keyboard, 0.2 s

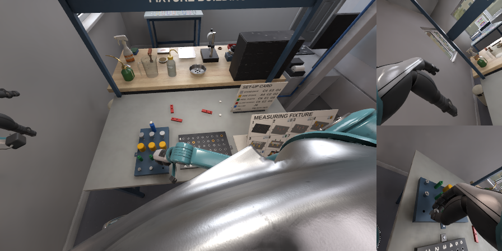R -119 629 206, 0 100 0, -90 0 43, 9, tips 15 32 124, 24 55 126, 6 57 126. L -462 274 227, -27 83 50, 39 56 -73, 96, tips 15 12 123, 21 -106 124, 4 -106 125. Base. Head -28 56. Camera 721, 0 83 56, 100 0 0

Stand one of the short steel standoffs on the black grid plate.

R> d39 r2 w18 e2 x9
